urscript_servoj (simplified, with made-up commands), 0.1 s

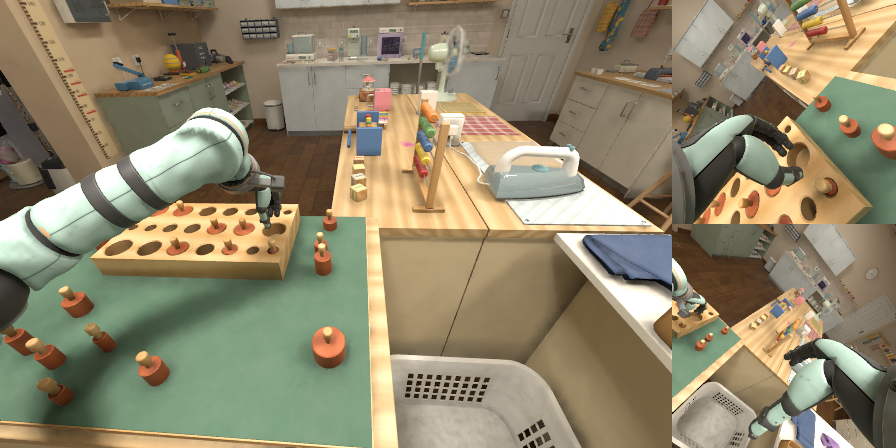R joints 165 60 -93 83 -109 118 -163, 463 -97 434, 0 0 -100, 100 0 0, 81, tips 13 -10 103, 18 89 104, 3 90 105. L joints 89 60 -48 95 93 -103 83, 647 202 113, 0 0 -100, -100 -2 0, 24, tips 13 -21 105, 20 -58 105, 6 -58 106. Torso joints 132. Base. Head 7 20. Camera 237 14 411, 79 12 -59, 12 -99 -3
right: servoj([2.8829, 1.0445, -1.6176, 1.4548, -1.8938, 2.0668, -2.8457])
right: rq_move(0)
right: set_thumb([0.013, -0.010, 0.103])
right: set_index([0.018, 0.089, 0.104])
right: set_middle([0.003, 0.090, 0.105])
left: servoj([1.5484, 1.0544, -0.8353, 1.6569, 1.6185, -1.7909, 1.4471])
left: rq_move(178)
left: set_thumb([0.013, -0.021, 0.105])
left: set_index([0.020, -0.058, 0.105])
left: set_middle([0.006, -0.058, 0.106])
set_torso([0.132])
set_base([0.000, 0.000, 0.0000])
set_head([0.1286, 0.3539])

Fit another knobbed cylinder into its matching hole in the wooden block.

left: servoj([1.6072, 0.9056, -0.8725, 1.4753, 1.5337, -1.7716, 1.4275])
left: rq_move(179)
left: set_thumb([0.013, -0.022, 0.105])
left: set_index([0.020, -0.059, 0.105])
set_base([0.000, 0.000, 0.0002])
set_head([0.1266, 0.3548])
